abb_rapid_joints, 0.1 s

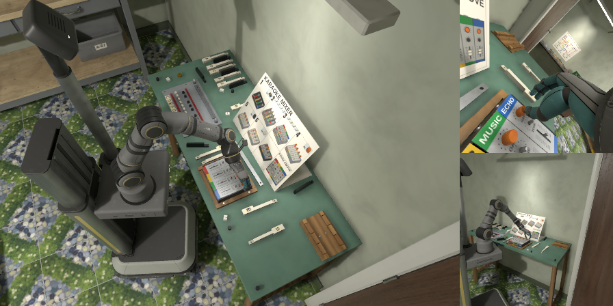R joints -24 25 -8 110 -59 57 123, 496 -12 77, 9 -20 -98, 38 -90 22, 24, tips 13 23 103, 20 59 106, 6 60 106. Torso joints 503. Base. Camera 401 -559 1247, 3 51 -86, 100 -5 1
MoveAbsJ [-23.8,24.5,-7.5,109.6,-58.5,57.4,122.9], vmax, fine, tool0;
g_MoveTo 24.2;
Set_thumb [12.6,22.6,103.5];
Set_index [20.0,59.0,105.6];
Set_middle [5.8,59.7,105.6];
Set_torso [503.0];
Set_base [0.0,0.0,0.0];

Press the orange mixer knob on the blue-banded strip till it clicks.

MoveAbsJ [-24.0,25.6,-7.6,109.7,-58.9,57.1,123.9], vmax, fine, tool0;
g_MoveTo 27.3;
Set_thumb [12.6,18.6,105.5];
Set_index [20.0,59.2,105.6];
Set_base [0.1,-0.2,0.0];
